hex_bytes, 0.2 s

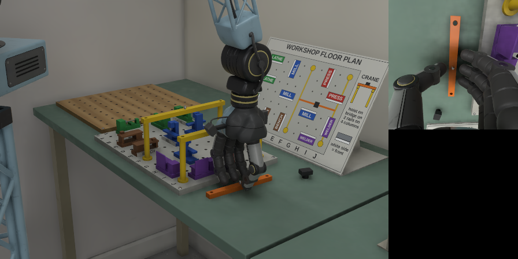R 106 524 1092, -1 100 2, -53 -2 85, 24, tips 0 -25 175, 30 22 179, 0 22 178, -30 22 178. Camera 539, 0 35 94, 100 0 0

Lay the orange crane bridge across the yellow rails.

8007FE858800800800D76800800800800800800800800800800800800
